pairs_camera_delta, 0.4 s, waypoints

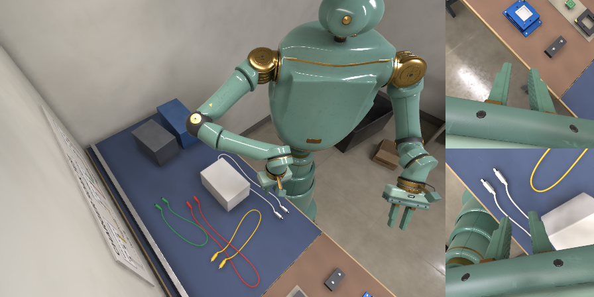R 182 158 895, 4 63 78, -95 26 -16, 24. L 561 244 760, -14 97 21, -96 -18 19, 24. Base. Camera 1778, -3 -63 -77

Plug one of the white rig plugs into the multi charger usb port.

R: position x=+68 y=+118 z=+68 rotation rx=-0.8 ry=-14.0 rz=-17.5 | L: position x=+0 y=+1 z=+1 rotation rx=+0.1 ry=+0.0 rz=+0.0 | base forward=+0 left=+0 turn_left=+0.0
